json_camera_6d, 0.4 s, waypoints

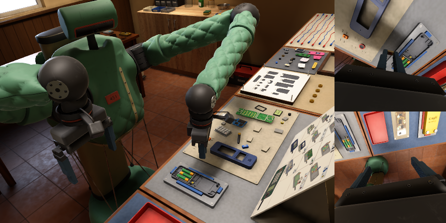R -171 113 594, 10 83 55, -57 50 -65, 110. L 119 137 857, 11 83 54, -26 55 -79, 17. Camera 659, -11 -83 -54
{"right": {"position": [-0.171, 0.113, 0.594], "rotation": [0.815, 0.244, -0.525, -0.569, 0.501, -0.652], "gripper": 0.110}, "left": {"position": [0.119, 0.137, 0.857], "rotation": [0.959, 0.057, -0.278, -0.263, 0.552, -0.791], "gripper": 0.017}}

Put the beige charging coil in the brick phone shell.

{"right": {"position": [-0.171, 0.114, 0.593], "rotation": [0.815, 0.243, -0.525, -0.569, 0.502, -0.652], "gripper": 0.110}, "left": {"position": [0.043, 0.162, 0.854], "rotation": [0.807, 0.247, -0.537, -0.581, 0.496, -0.645], "gripper": 0.013}}
